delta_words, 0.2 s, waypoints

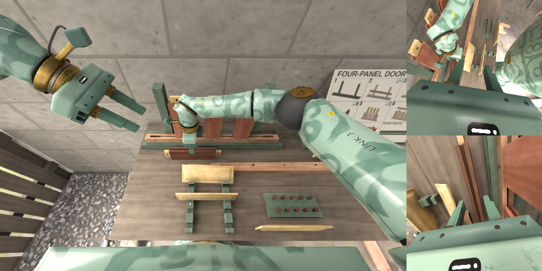R -48 498 338, 0 100 0, 0 0 100, 43. L -153 223 229, 70 71 1, 0 1 -100, 45. Base. Head 0 51. Camera 600, 0 78 62, 100 0 0

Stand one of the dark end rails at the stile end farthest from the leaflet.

R right 1 down 18 near 1 L right 0 B500500500 E499499
